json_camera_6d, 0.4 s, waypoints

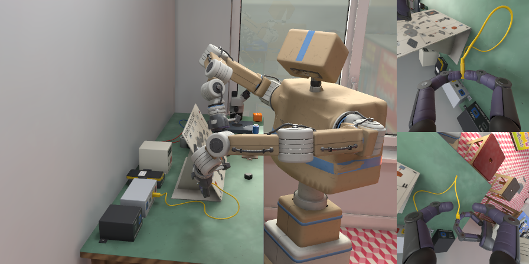R 92 86 1482, 18 98 -6, 39 -13 -91, 33, tips 0 -25 129, 0 24 131. L 6 173 1455, -7 39 92, 32 88 -35, 2, tips 0 9 129, 0 -9 130. Base. Camera 785, 1 -94 -33
{"right": {"position": [0.092, 0.086, 1.482], "rotation": [0.903, -0.141, 0.406, 0.391, -0.126, -0.912], "gripper": 0.033, "thumb": [0.000, -0.025, 0.129], "index": [0.000, 0.024, 0.131]}, "left": {"position": [0.006, 0.173, 1.455], "rotation": [0.943, -0.273, 0.189, 0.324, 0.878, -0.352], "gripper": 0.002, "thumb": [0.000, 0.009, 0.129], "index": [0.000, -0.009, 0.130]}, "base": [0.000, 0.000, 0.000]}

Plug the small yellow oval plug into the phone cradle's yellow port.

{"right": {"position": [0.092, 0.086, 1.482], "rotation": [0.904, -0.140, 0.405, 0.390, -0.121, -0.913], "gripper": 0.033, "thumb": [0.000, -0.024, 0.130], "index": [0.000, 0.023, 0.130]}, "left": {"position": [0.001, 0.167, 1.471], "rotation": [0.951, -0.261, 0.167, 0.306, 0.879, -0.366], "gripper": 0.000, "thumb": [0.000, -0.001, 0.121], "index": [0.000, 0.004, 0.123]}, "base": [0.002, 0.003, 0.030]}
